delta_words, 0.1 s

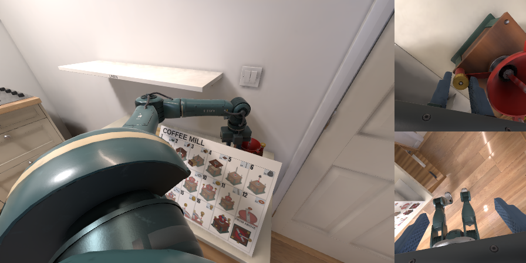R 382 140 -12, 0 100 0, 54 0 -84, 110. L 152 423 462, 2 100 0, 100 -2 4, 29. Base. Head 57 34. Camera 558, 0 56 83, 100 0 0

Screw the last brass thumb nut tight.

R right 0 L right 1 tipnear 1 ccw 30 B500500500
